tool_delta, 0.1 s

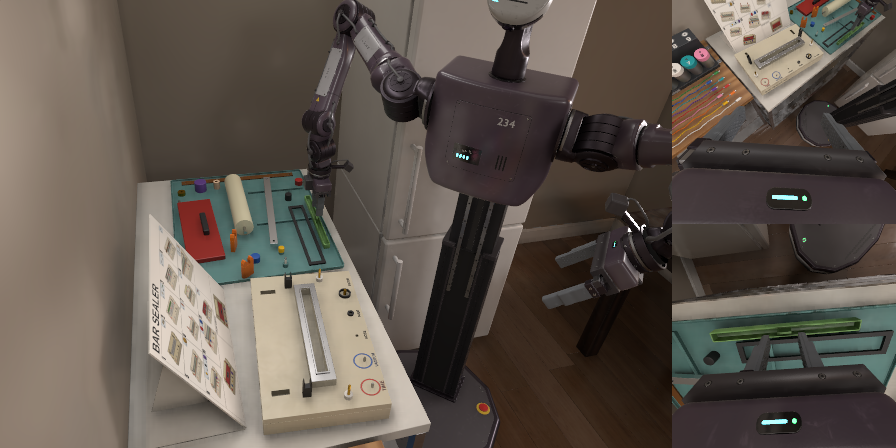R -3 880 1353, -1 100 5, 27 5 -96, 40. L 401 542 654, -59 74 33, 49 0 87, 110. Base. Camera 1830, 4 57 82, 100 -6 0

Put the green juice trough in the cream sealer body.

R499500507501499500500 L500500500 B500500500
